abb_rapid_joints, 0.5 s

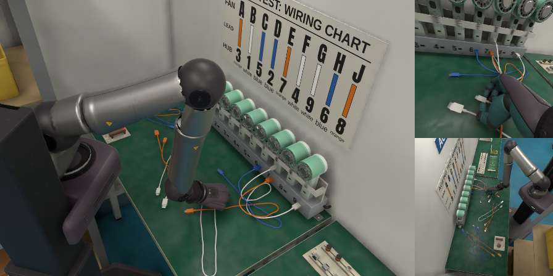R joints 79 69 5 121 -28 -49 25, 271 -325 -3, 40 15 -90, 35 -93 0, 5, tips 18 31 107, 19 59 108, 7 43 74, -10 40 66, -21 39 59. Torso joints 779. Base. Camera -459 -472 901, 73 17 -66, 24 -97 1
MoveAbsJ [79.5,68.7,5.4,121.4,-28.2,-49.3,24.8], vmax, fine, tool0;
g_MoveTo 4.5;
Set_thumb [17.7,31.5,106.8];
Set_index [18.5,58.9,107.9];
Set_middle [6.6,43.2,73.7];
Set_ring [-9.6,40.3,65.8];
Set_little [-21.2,38.6,59.3];
Set_torso [779.4];
Set_base [0.0,0.0,0.0];

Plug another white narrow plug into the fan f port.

MoveAbsJ [79.5,68.8,5.4,121.4,-28.2,-49.3,24.8], vmax, fine, tool0;
g_MoveTo 0.2;
Set_thumb [18.7,46.8,99.4];
Set_index [21.3,44.1,99.8];
Set_middle [6.6,43.2,70.7];
Set_ring [-9.7,40.3,62.7];
Set_little [-20.7,38.7,56.8];
Set_base [0.1,-0.1,0.0];
